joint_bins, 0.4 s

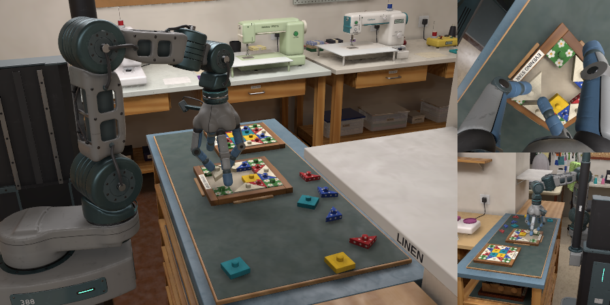R joints -80 -36 -5 116 1 70 27, -33 427 77, 1 0 -100, 4 100 0, 21, tips 0 -18 157, 108 0 151, 0 22 158, -108 0 150. Torso joints 499. Base. Camera 991 192 547, -89 23 -39, 26 96 -4

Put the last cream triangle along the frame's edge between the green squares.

123 124 130 128 129 125 126 10 128 128 128 128 128 128 128 128 128 128 128 128 128 128 128 128
